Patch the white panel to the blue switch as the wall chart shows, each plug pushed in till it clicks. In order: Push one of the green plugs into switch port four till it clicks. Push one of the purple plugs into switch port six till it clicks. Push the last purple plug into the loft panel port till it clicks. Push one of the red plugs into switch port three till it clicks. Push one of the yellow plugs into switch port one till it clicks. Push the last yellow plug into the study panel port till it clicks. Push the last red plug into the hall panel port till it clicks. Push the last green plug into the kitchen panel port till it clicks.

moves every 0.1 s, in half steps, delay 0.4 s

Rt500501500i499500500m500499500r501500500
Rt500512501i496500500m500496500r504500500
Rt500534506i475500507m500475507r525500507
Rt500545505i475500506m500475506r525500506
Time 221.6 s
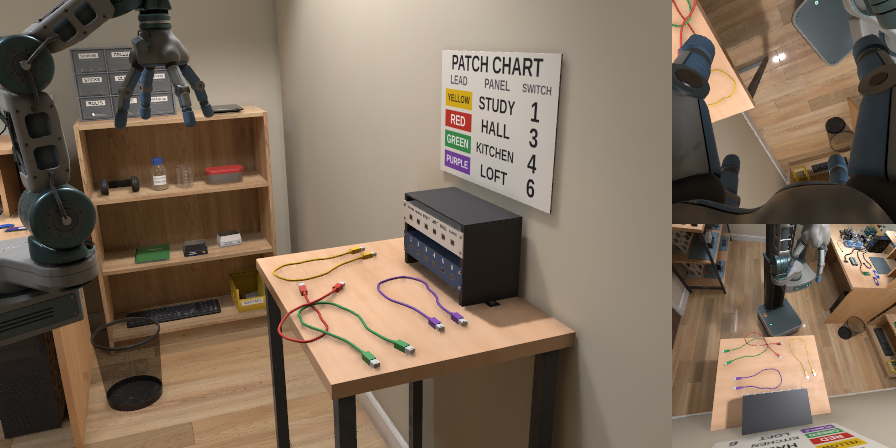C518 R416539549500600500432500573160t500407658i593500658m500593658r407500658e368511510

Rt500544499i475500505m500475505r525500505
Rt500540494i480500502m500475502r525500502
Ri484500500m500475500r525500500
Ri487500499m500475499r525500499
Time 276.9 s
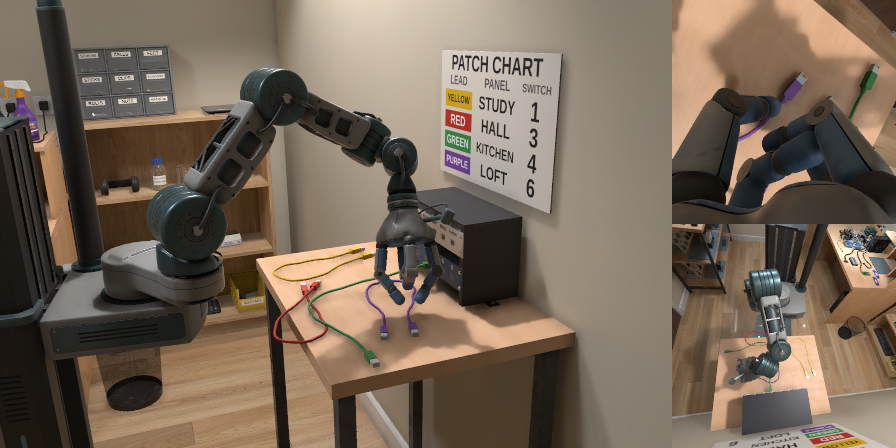C518 R531621508503590456400500493017t500482658i485500630m500518657r523500597e473529519

R500518489472500498500
R500518489469500498500
R501518490467498497500
R500520489470498497500
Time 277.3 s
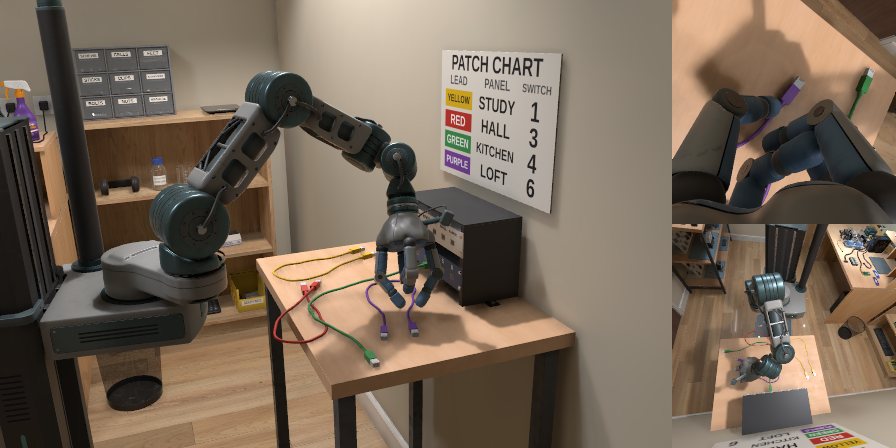C518 R532622507504585448400500493017t500482658i485500630m500518657r523500597e475531522

R498520487473500497500
R501522490483500498500
R501520496
R498512496497500500500
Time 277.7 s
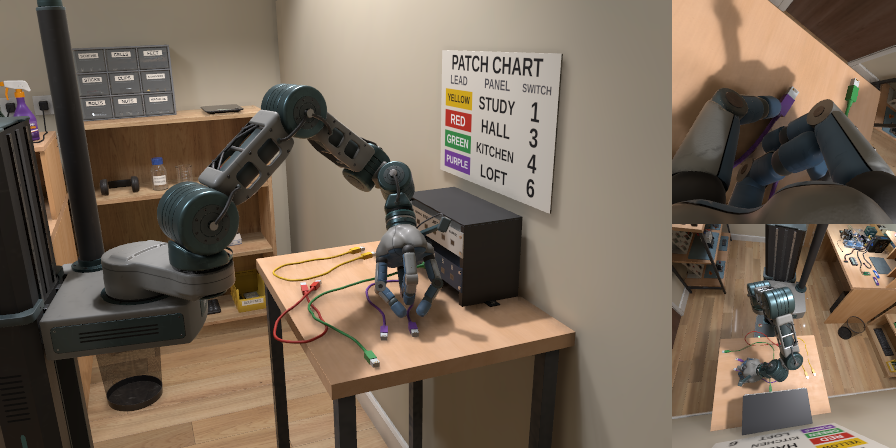C518 R532626504505572431400500493017t500482658i485500630m500518657r523500597e480537532

hold
hold
hold
hold
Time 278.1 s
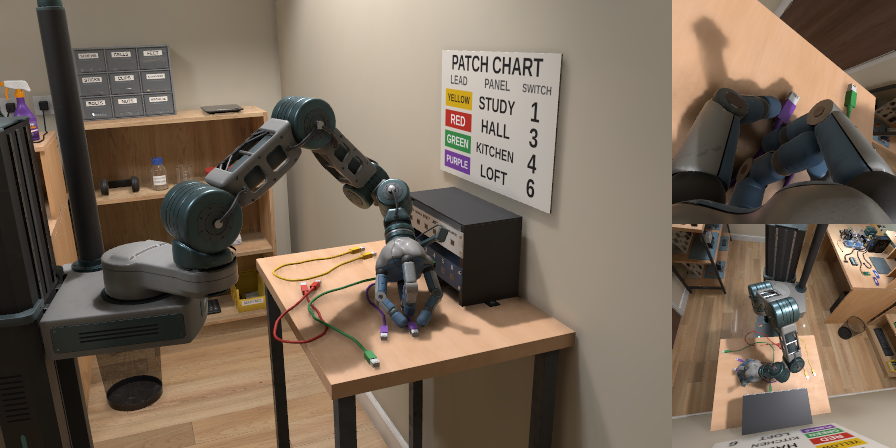C518 R532630502506565424400500493017t500482658i485500630m500518657r523500597e484543538

R501500501
R501502501
hold
hold
Rt500504500m500493500
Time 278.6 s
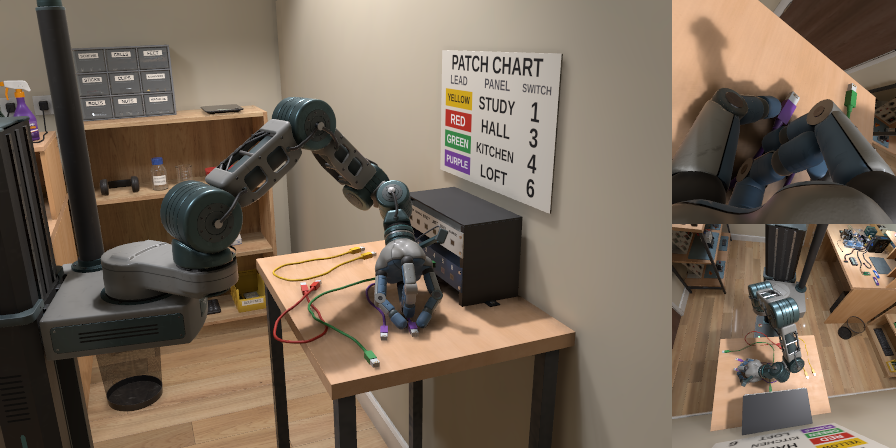C518 R532630502505564424400500493017t500482658i485500630m500518657r523500597e484544539

Rt500511499
Rt500516498
Rt500517497m500495499
Rt500516495m500491497
Rt500513492m500485494
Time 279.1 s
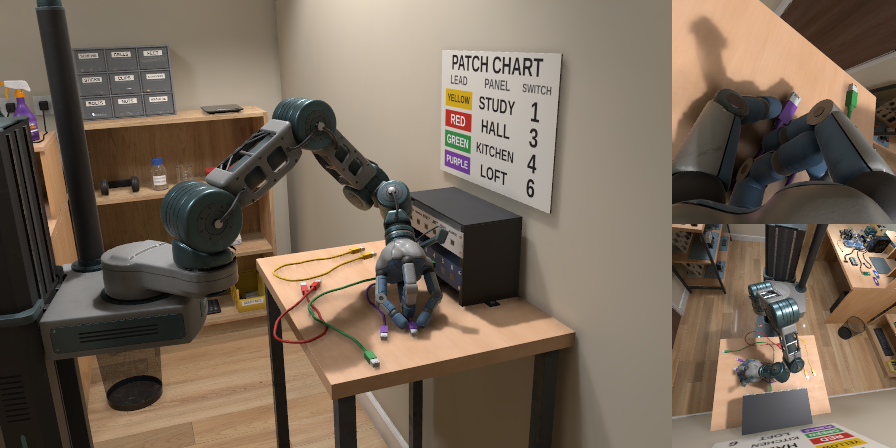C518 R532630502506564424400500493012t500484658i485500630m500515658r523500597e484544539

Rt500507492m500481491
Rt500496496
Rt500492496m500481491
Rt500495495
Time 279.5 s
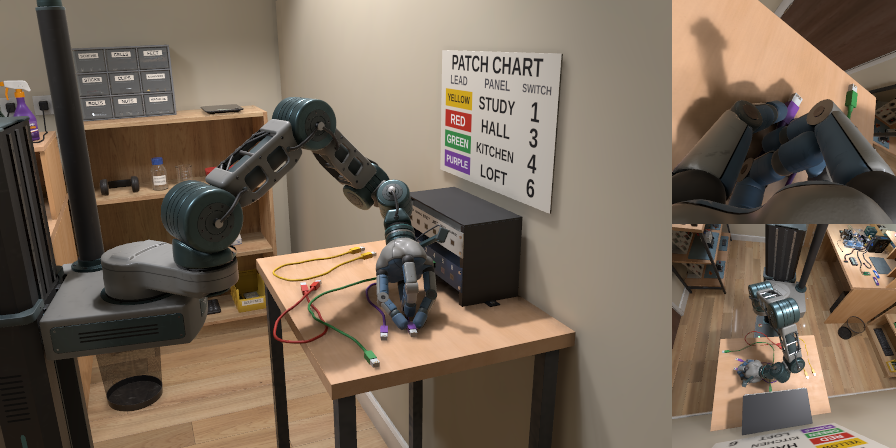C518 R532630502506564424400500492008t500491660i485500630m500518660r523500597e484544539

hold
Rt500511501
Rt500513502m500491495
Rt500507502m500510500
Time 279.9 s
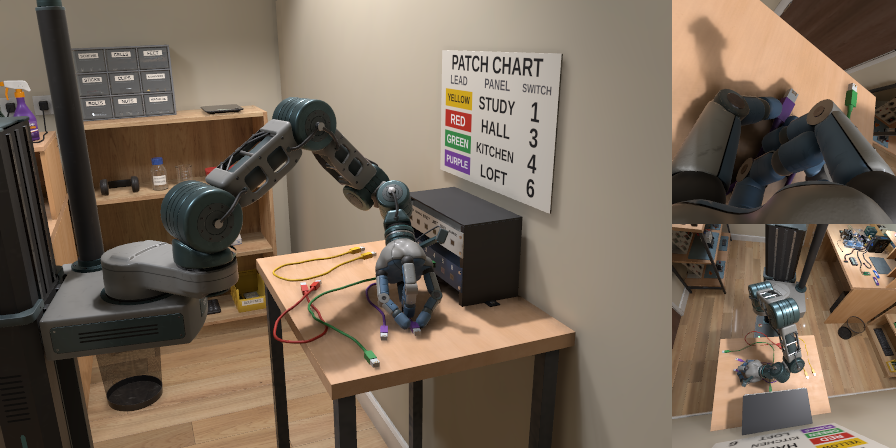C518 R532630502505564424400500493009t500481656i485500630m500509657r523500597e484544539

Rt500505499m500510500
Rt500503496m500510500
Rt500500494m500510499
Rt500493495m500501499
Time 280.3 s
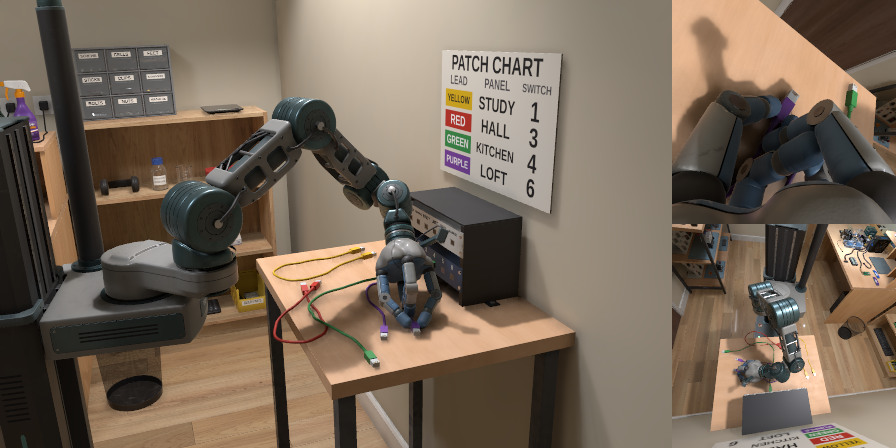C518 R532630502506564424400500493008t500483660i485500630m500510658r523500597e484544539

Rt500495499m500496499
Rt500497502m500494500
Rt500500503m500497500
Rm500499501
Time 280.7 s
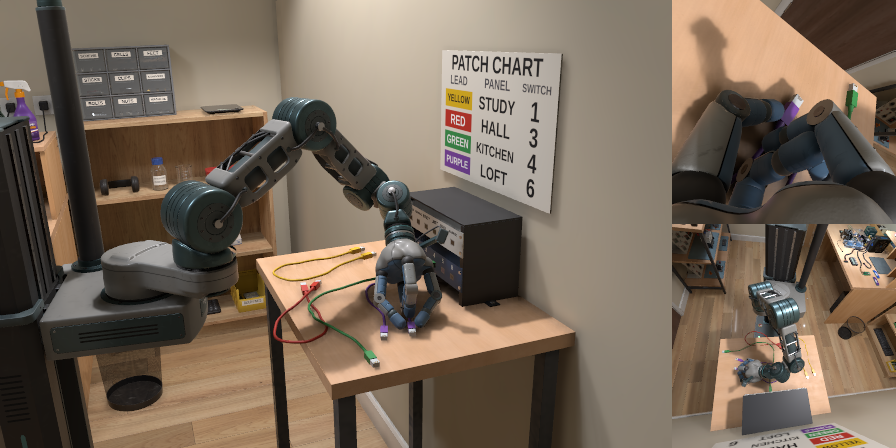C518 R532630502506564424400500493017t500486655i485500630m500522657r523500597e484544539

hold
Rt500501501
hold
hold
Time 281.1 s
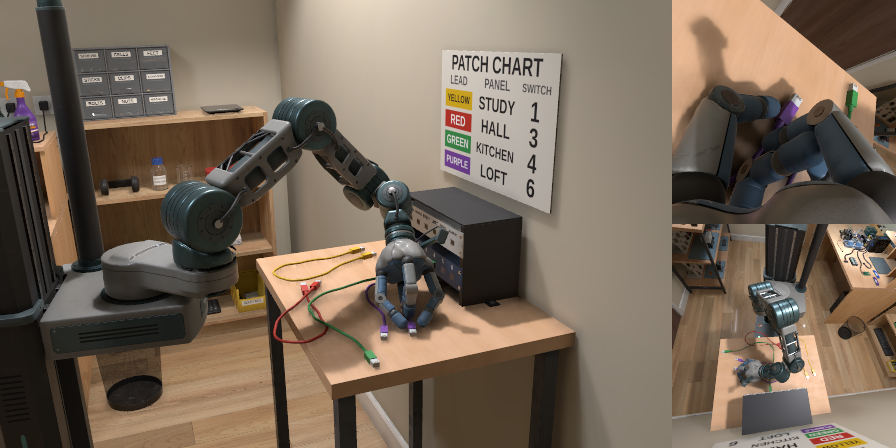C518 R532630502505564424400500493017t500481656i485500630m500518657r523500597e484544539

Rt500504500m500494500
Rt500511499
Rt500516498
Rt500517497m500493499
Rt500516495m500489497
Rt500513493m500484494
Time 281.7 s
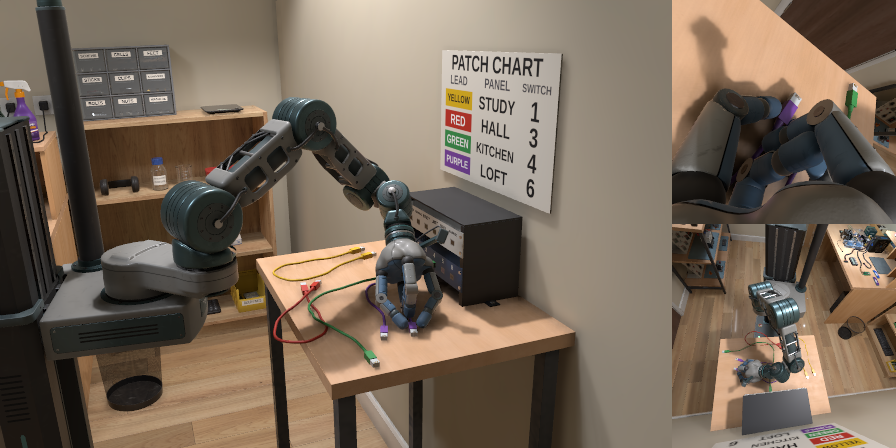C518 R532630502505564424400500493012t500484658i485500630m500515658r523500597e484544539

Rt500509491m500480491
Rt500498495m500478488
Rt500493496
Rt500496495
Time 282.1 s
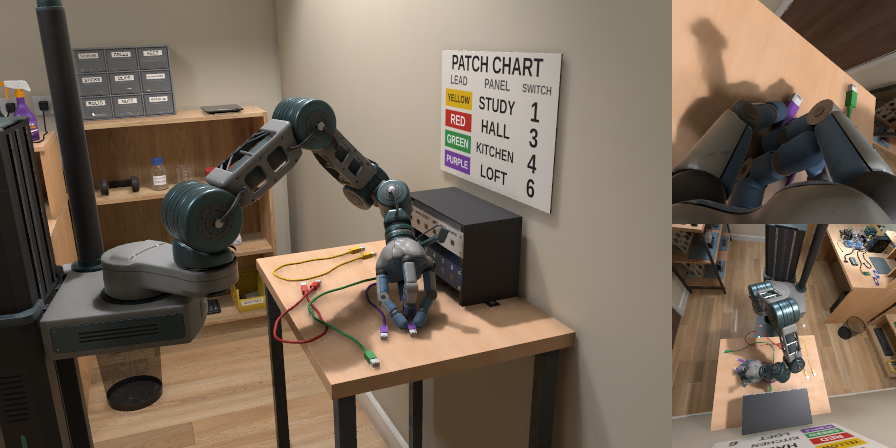C518 R532630502506564424400500493008t500491660i485500630m500518661r523500597e484544539

hold
Rt500513500
Rt500514502
Rt500509501m500510500
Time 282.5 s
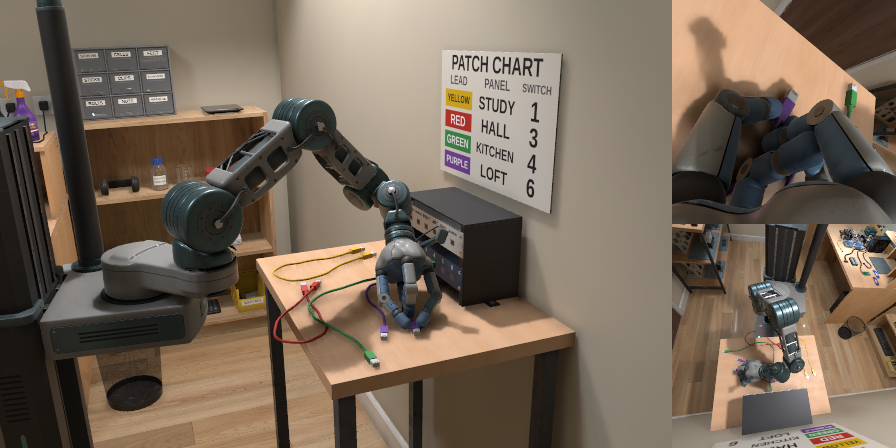C518 R532630502505564424400500493009t500482657i485500630m500510657r523500597e484544539

Rm500510500
Rt500505493m500510499
Rt500497495m500510499
Rt500488497m500508500
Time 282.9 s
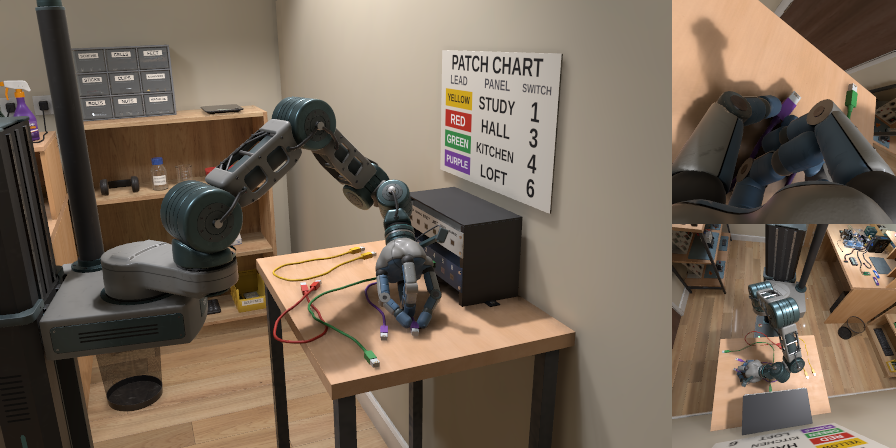C518 R532630502506564424400500493008t500483661i485500630m500510657r523500597e484544539

Rt500492500m500500501
Rt500498502m500495501
Rt500503502
Rt500502502m500492500
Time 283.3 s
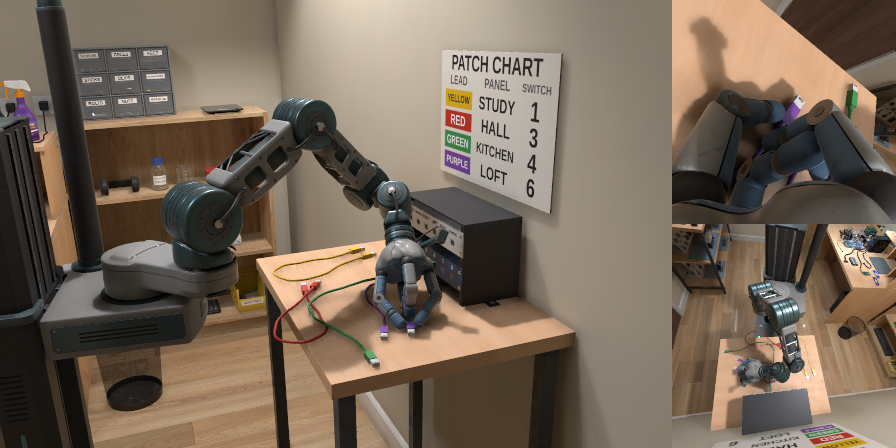C518 R532630502506564424400500493018t500486655i485500630m500523656r523500597e484544539

Rt500501501m500491500
Rm500491499
hold
Rm500499499
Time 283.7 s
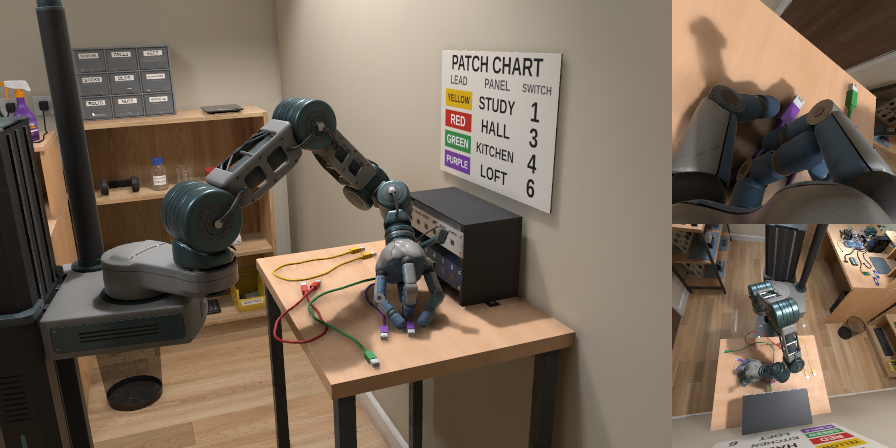C518 R532630502505564424400500493020t500481657i485500630m500520657r523500597e484544539

Rt500501500m500505500
R503500500m500510499
R506500500t500501501m500508500
R506500500t500501501m500503500
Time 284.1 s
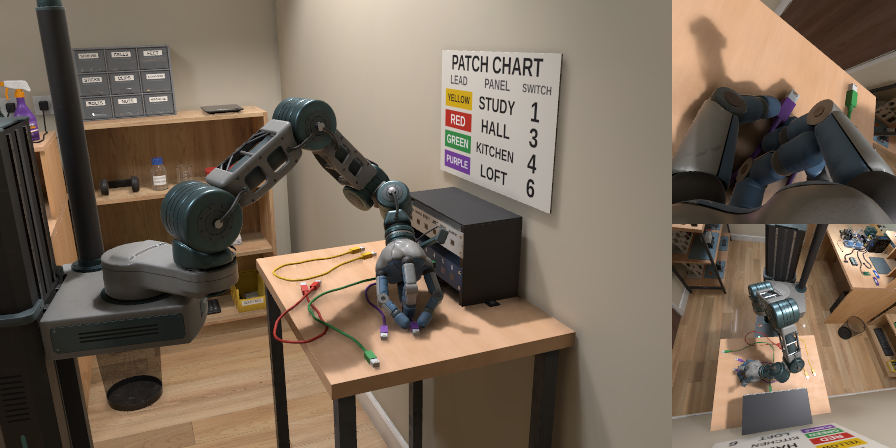C518 R532630502505564424400500493012t500482657i485500630m500512657r523500597e484544539

Rt500500501m500499501
Rt500498500
Rt500496500m500498500
Rt500495499
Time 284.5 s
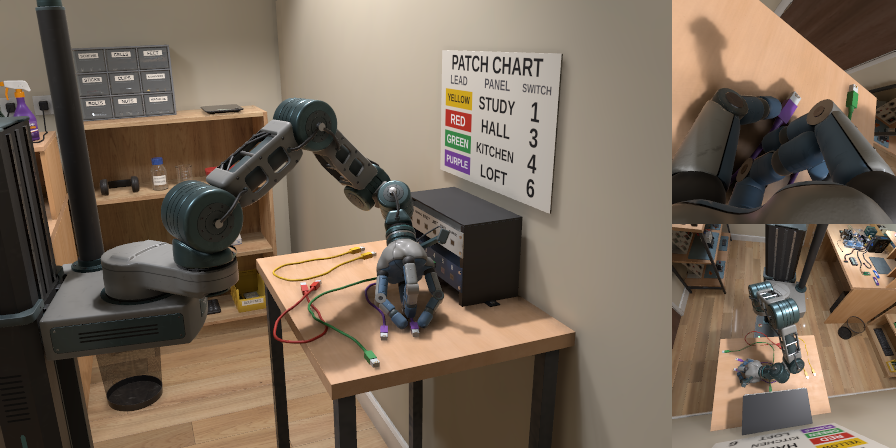C518 R532630502505564424400500493018t500483658i485500630m500520657r523500597e485544539

Rt500502500m500493500
Rt500510500
Rm500494500
R500500500t500513499m500494500
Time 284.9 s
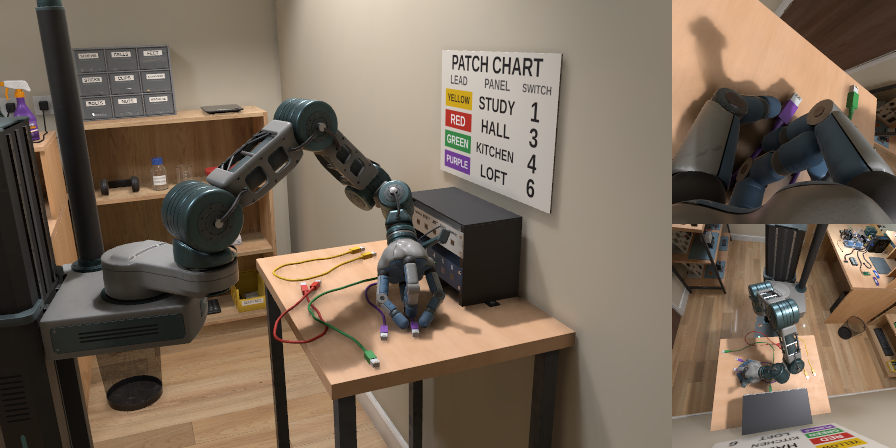C518 R533630502505564424400500493018t500481658i485500630m500519657r523500597e485545539

Rt500513497m500491498
Rt500514495m500488496
Rt500512492m500484493
Rt500509490m500480489
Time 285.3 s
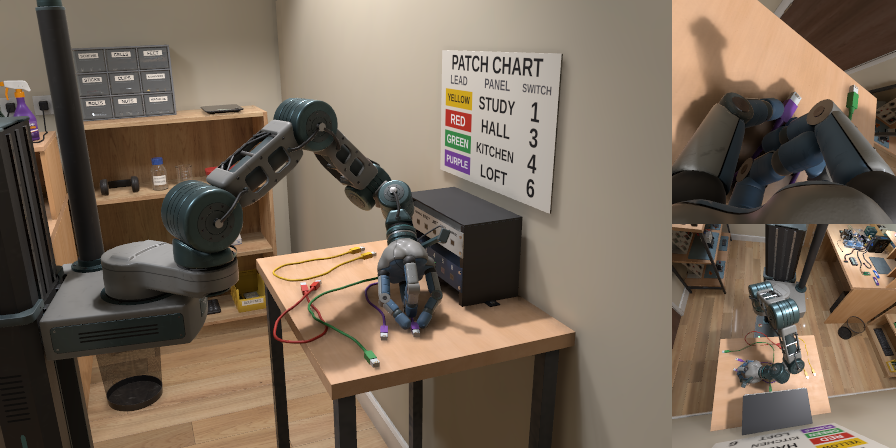C518 R533630502506564424400500493010t500487659i485500630m500515659r523500597e485545539

Rt500503493
Rt500503492
hold
hold
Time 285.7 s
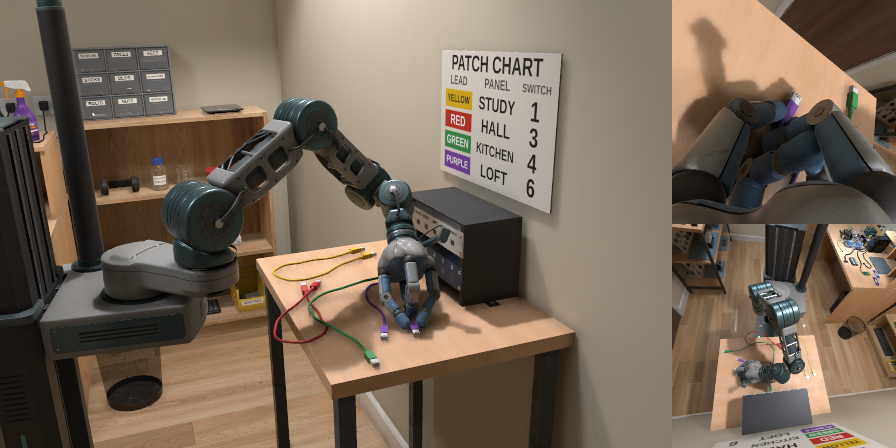C518 R533630502506564424400500493007t500489658i485500630m500516660r523500597e485544539

hold
R500498500500498500500
R500484500500492500500
R497470500500486500500
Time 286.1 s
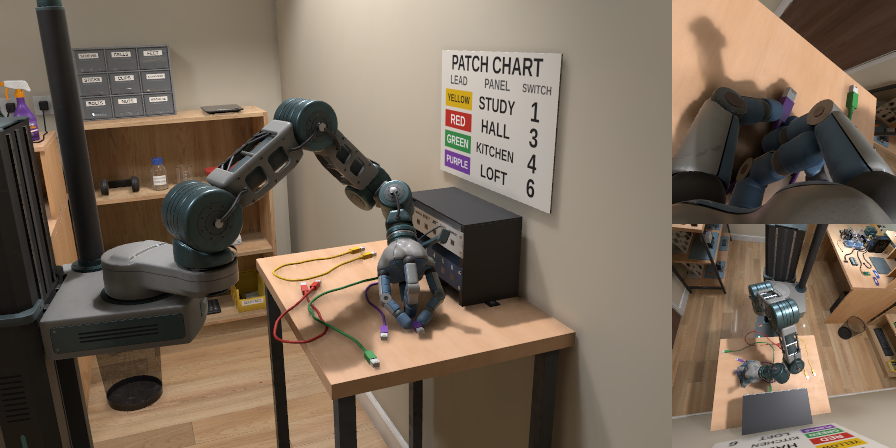C518 R533630502505564424400500493008t500485654i485500630m500512658r523500597e485545539

R497464500500484500500
R499468499500484500500
R500480500
hold
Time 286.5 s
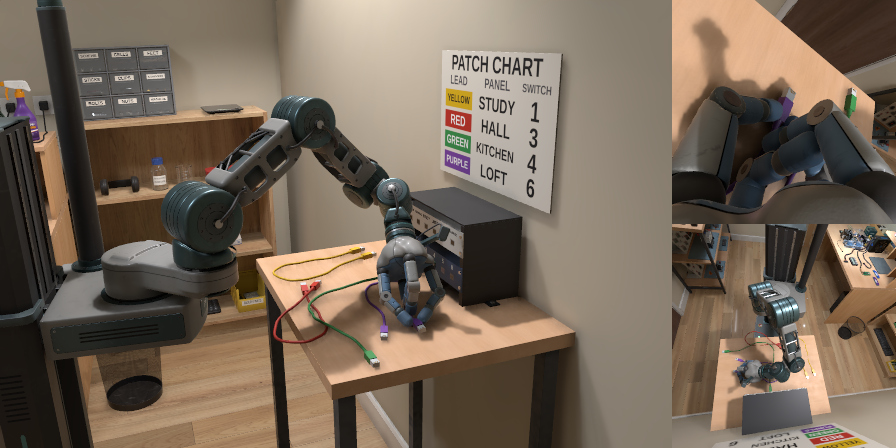C518 R533628502508565424401500489008t500485654i485500630m500512658r523500597e484543538

hold
hold
hold
R500498506499488501500
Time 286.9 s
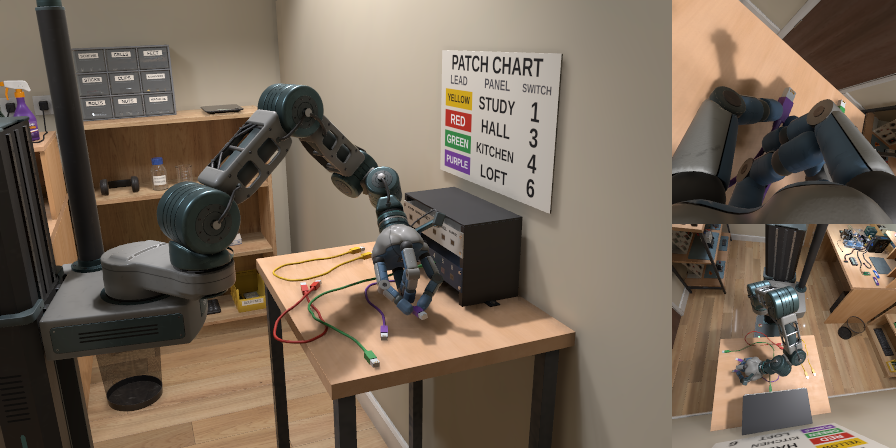C518 R532622502515565425402500480008t500485654i485500630m500512658r523500597e479537536

R500496514499474504500
R498494520497460506500
R499492524496452507500
R499492524496448507500
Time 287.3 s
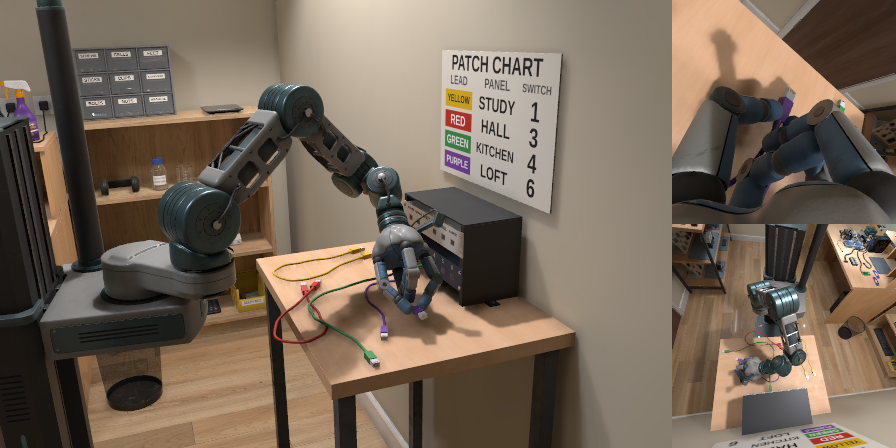C518 R533622502515564425402500480008t500485654i485500630m500512658r523500597e479537536

R501492525496446507500
R501492523496446504500e454476468
R502492521496448504500
R501492520494448503500
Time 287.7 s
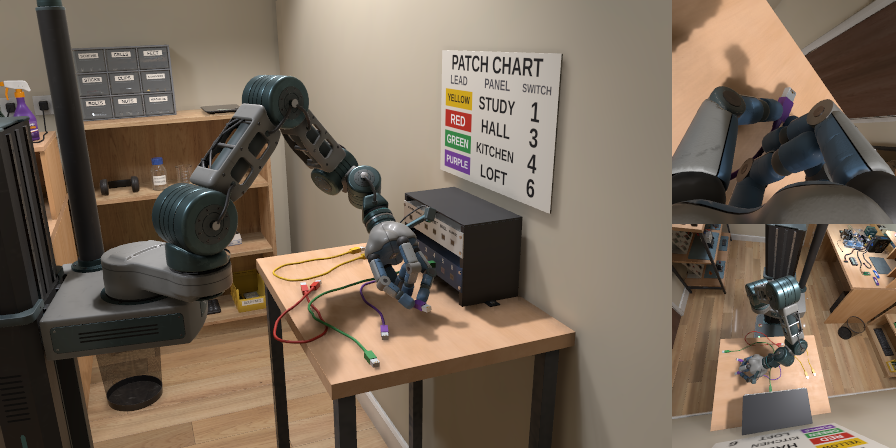C518 R533621506534564431413494452008t500485654i485500630m500512658r523500597e472533534

R502492521494448503500
R502492521494448503500
R502490518493450502500
R502490518494452500500
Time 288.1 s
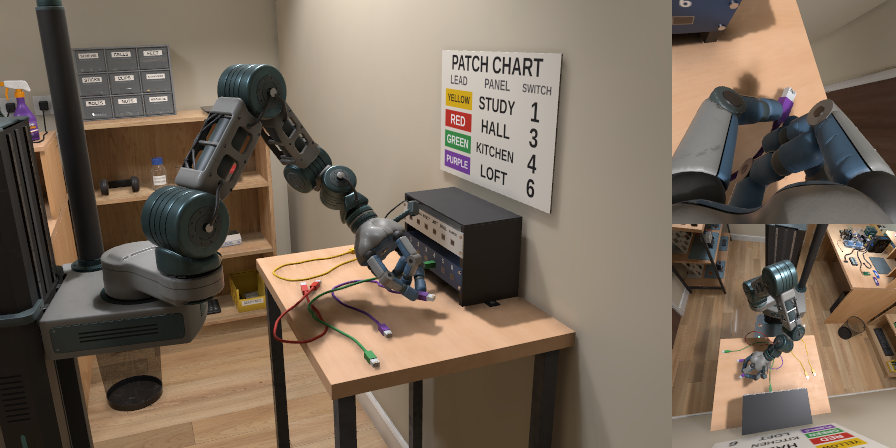C518 R534620512556563446437489423008t500485654i485500630m500512658r523500597e462527528

R503490520494454497500
R503488520494456497500
R503488520494456497500
R508490518496458499500
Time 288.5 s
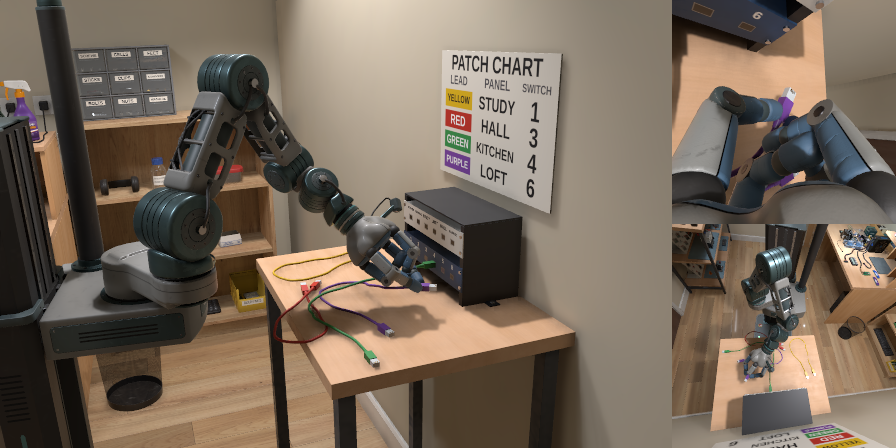C518 R535618516571562467470484406008t500485654i485500630m500512658r523500597e456523521

R513496518497462500500
R522506518497474503500
R529516516497486509500
R532520513498496511500
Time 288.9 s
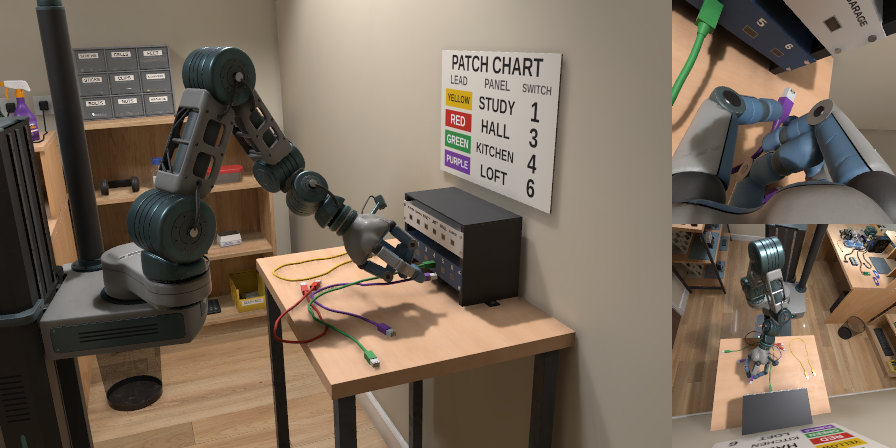C518 R536615521579560488501480402008t500485654i485500630m500511658r523500597e451519513

R527518509498500511500
R516512507
hold
hold
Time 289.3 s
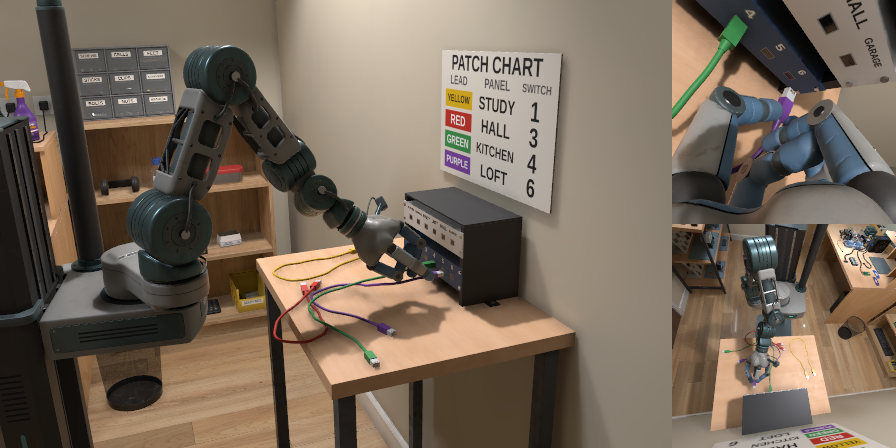C518 R541617525578562500517478404008t500485654i485500630m500511658r523500597e452519508

hold
R503498503501500499500
R506496505501500496500
R504496504501500496500
hold
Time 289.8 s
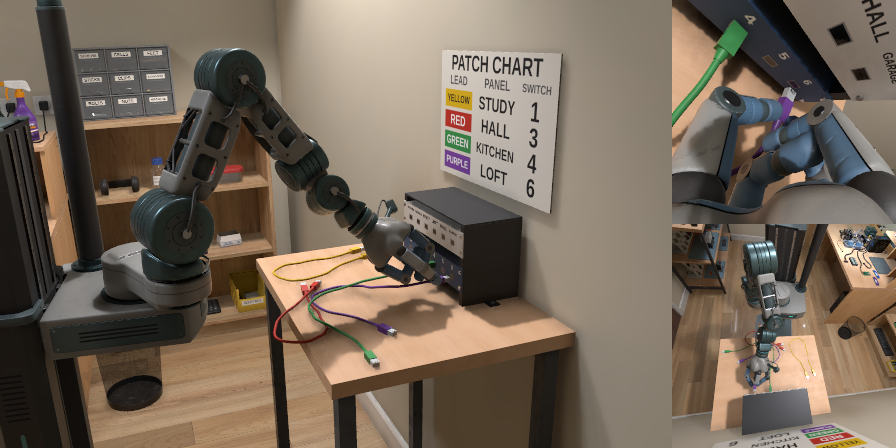C518 R544619526576565499518478404008t500485654i485500630m500511658r523500597e456520510

R500500500
hold
hold
hold
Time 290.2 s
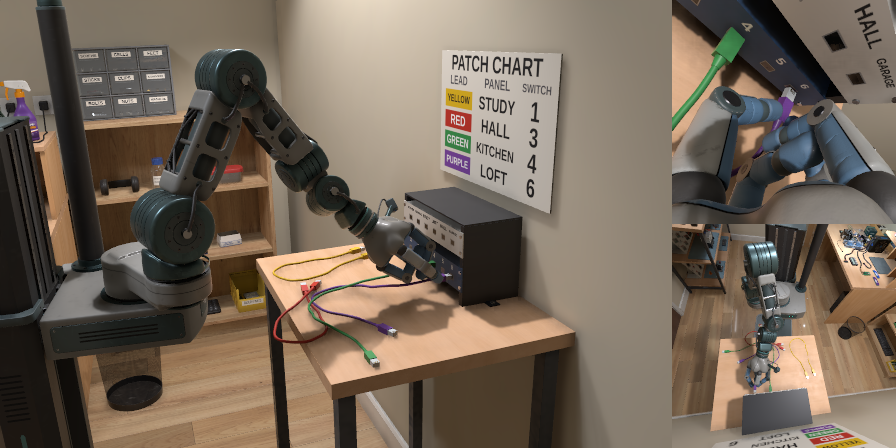C518 R545619527577564500517479404008t500485654i485500630m500511658r523500597e456520510

hold
R503502500500498500500
hold
R506502500501498499500
R504500501
R507500501
R506500503
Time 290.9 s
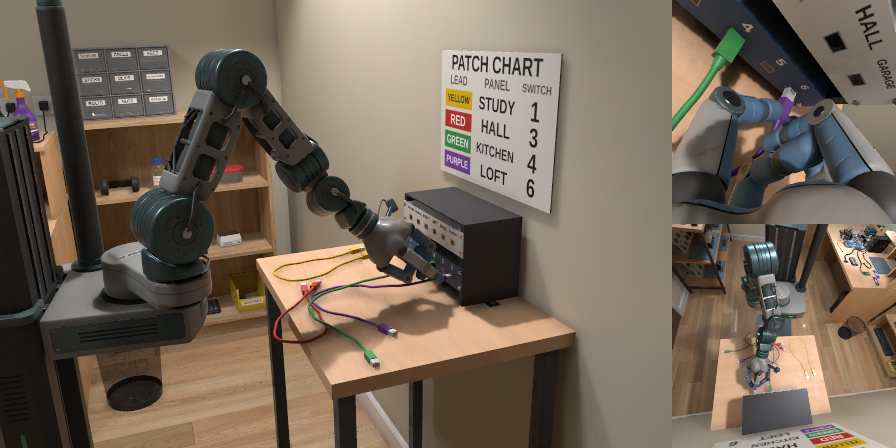C518 R545619527577564500518479404008t500485654i485500630m500511658r523500597e457520510

R504500501
hold
hold
hold
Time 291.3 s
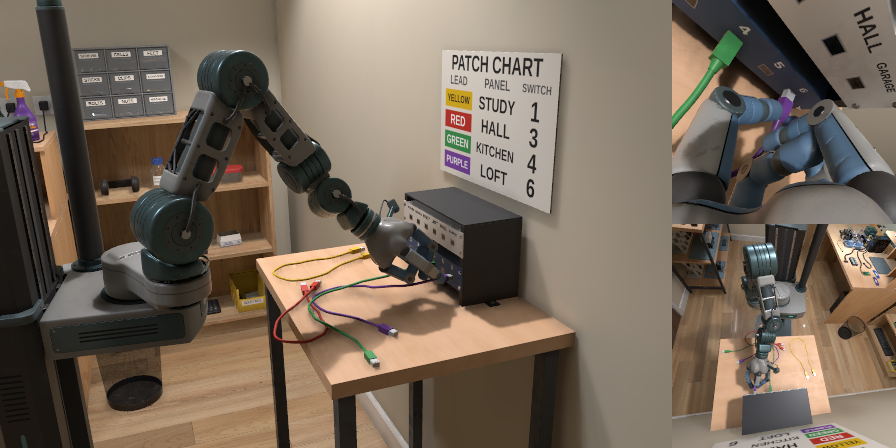C518 R546619527578563501518479404008t500485654i485500630m500511658r523500597e457521510

hold
hold
R503500503499500499500
R504500504
R506500503
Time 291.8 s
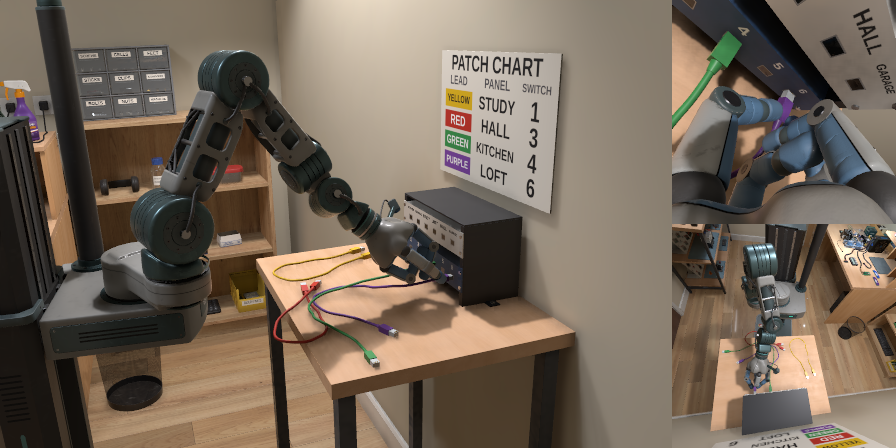C518 R546619527578563501518479404008t500485654i485500630m500511658r523500597e458521510

R506500503
hold
hold
hold
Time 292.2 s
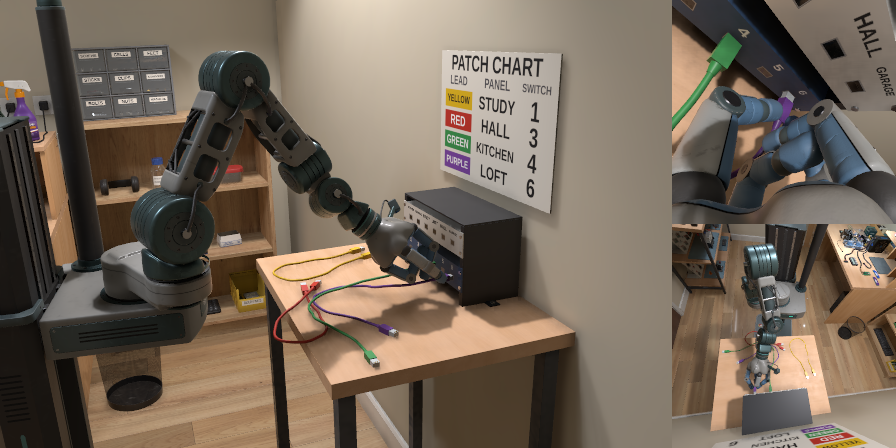C518 R547619527578563500518478404008t500485654i485500630m500511658r523500597e458521511

hold
Rt500496505m500505500
Rt500493508m500509500
Rm500510500
Rt500496504m500506500
Rt500502498m500499500
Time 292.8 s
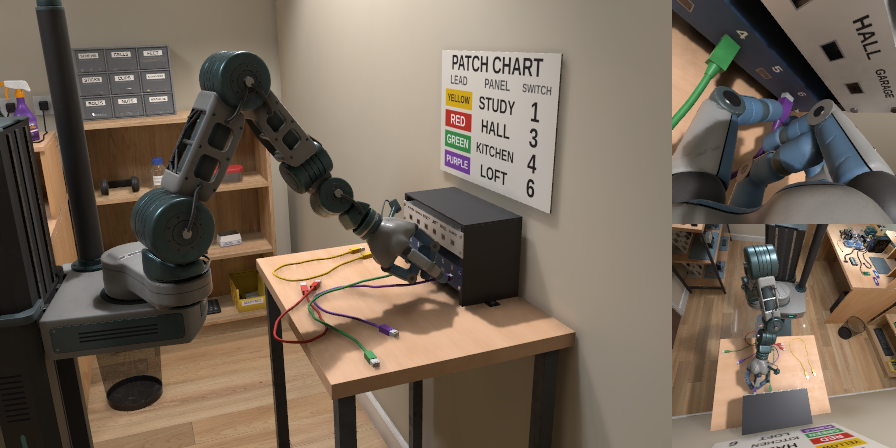C518 R547619527578563500518478404008t500485654i485500630m500511658r523500597e458521511

Rt500504496
hold
Rt500503497
Rt500503497
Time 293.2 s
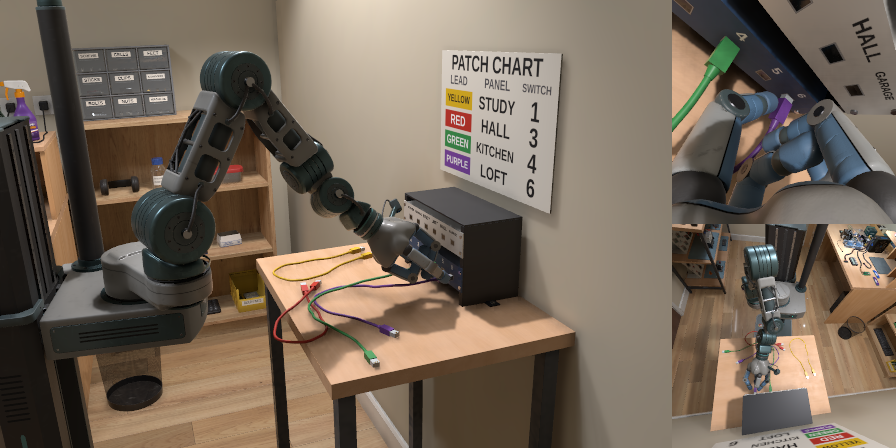C518 R547619528578563501518478404024t500478662i485500630m500520658r523500597e458521511

Rt500503497
hold
Rt500500499
Rt500498502
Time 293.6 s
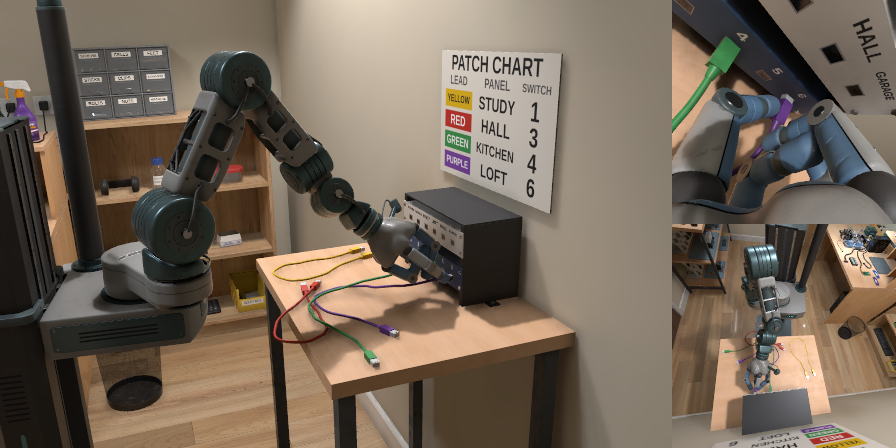C518 R547619528578563501518478404017t500482658i485500630m500518658r523500597e458521511

R500502500501500501500t500496504
R497502497504498504500t500498502
R496502496507496507500
R494500495509494508500t500502499
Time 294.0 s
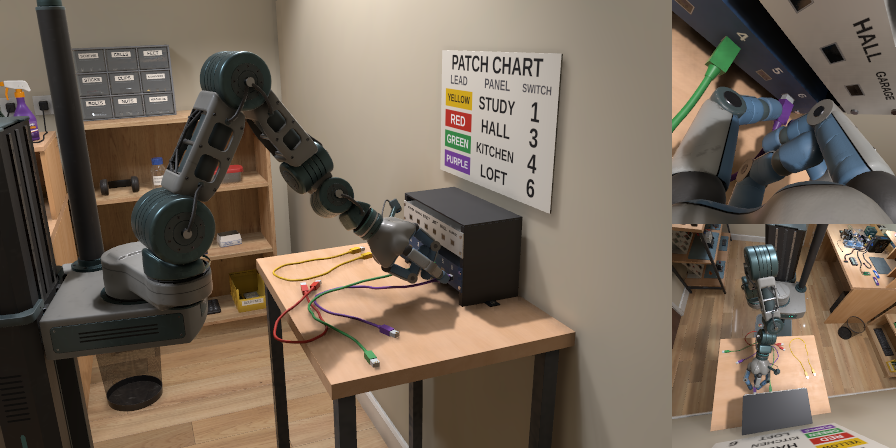C518 R547619528578563501518478404014t500484655i485500630m500517658r523500597e458521511

R496502496507494510500
R494502497507494510500
R494502497507494510500
R494500497510494510500
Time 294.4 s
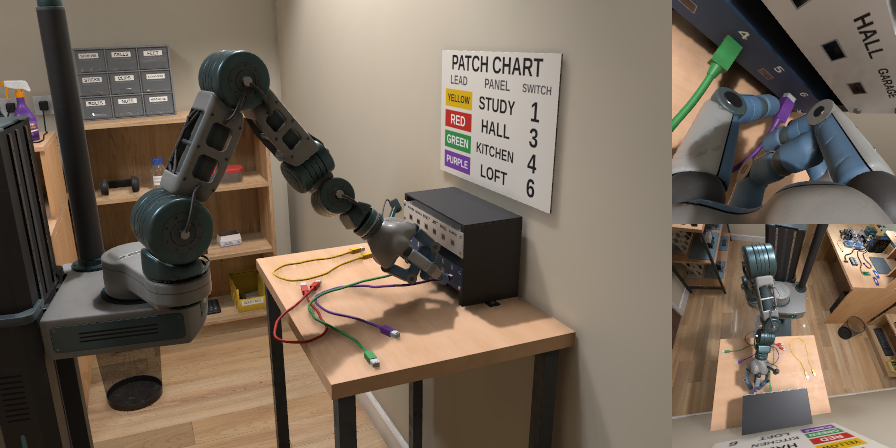C518 R547619528576565503520482404018t500481658i485500630m500517658r523500597e458521509

R494500497510494510500
R496502496507492510500
R496502496507492510500
R494502497507494510500
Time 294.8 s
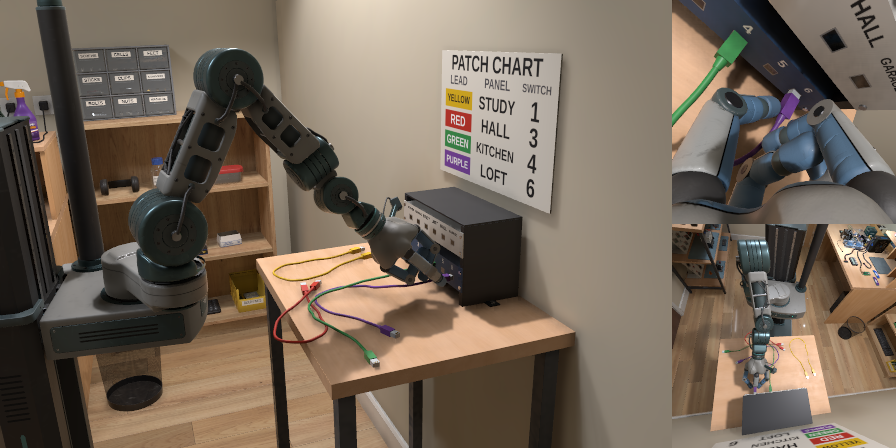C518 R546620527572569510525488404016t500482658i485500630m500517658r523500597e456520504

R496500499506496508500
hold
R500500500501498501500
hold
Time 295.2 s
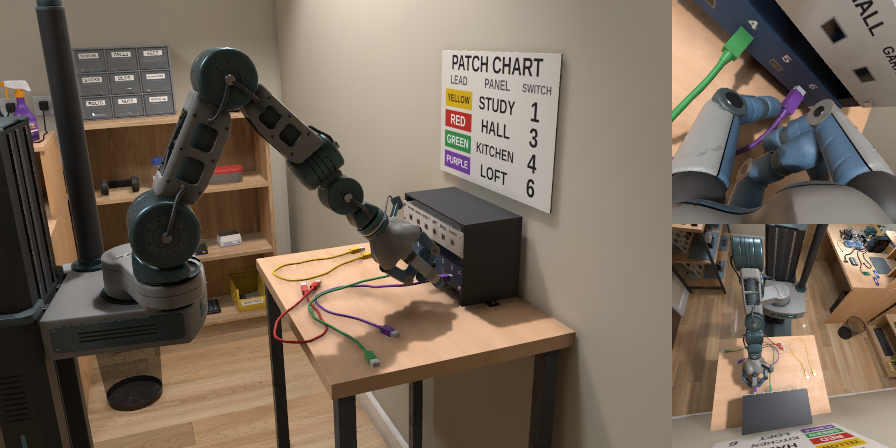C518 R544620527565573519531497405016t500482658i485500630m500517658r523500597e456519498

hold
hold
hold
hold
